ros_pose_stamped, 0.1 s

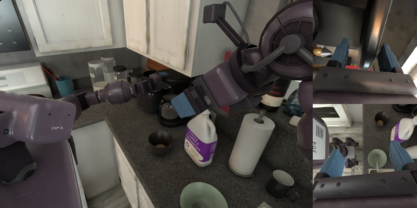R 390 -90 558, 0 73 -68, 98 12 13, 94. L 693 461 335, 98 19 0, 0 0 100, 61. Camera 174 -280 700, 45 73 -51, 85 -53 1
right_pose: {position: {x: 0.3896, y: -0.0904, z: 0.5576}, orientation: {x: -0.587, y: -0.704, z: -0.306, w: 0.257}}
right_gripper: {position: 0.0940}
left_pose: {position: {x: 0.6931, y: 0.4607, z: 0.3350}, orientation: {x: 0.451, y: 0.546, z: 0.545, w: 0.450}}
left_gripper: {position: 0.0611}

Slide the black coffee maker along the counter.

right_pose: {position: {x: 0.3894, y: -0.0905, z: 0.5577}, orientation: {x: -0.587, y: -0.704, z: -0.306, w: 0.258}}
left_pose: {position: {x: 0.7001, y: 0.4622, z: 0.3358}, orientation: {x: 0.451, y: 0.546, z: 0.544, w: 0.450}}
